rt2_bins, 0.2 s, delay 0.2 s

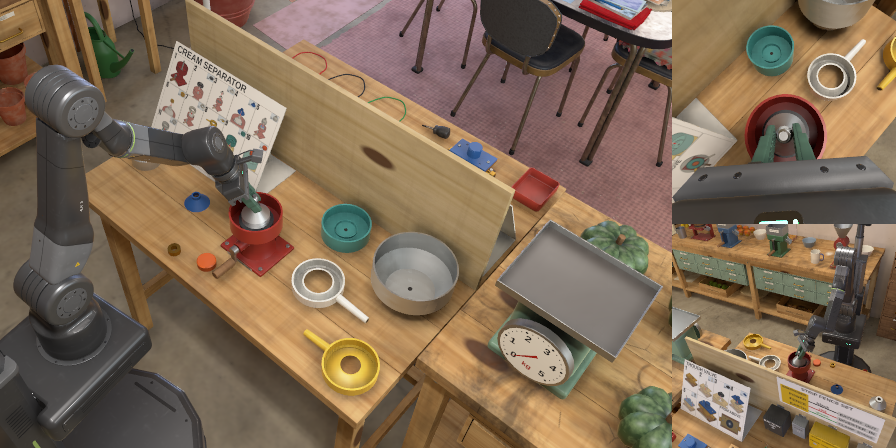R 527 -167 179, 30 -35 -89, -76 -65 0, 24. Base. Camera -333 -876 1423, 56 31 -76, 55 -84 6

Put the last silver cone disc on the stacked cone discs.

0 128 128 128 128 128 128 159 128 128 128
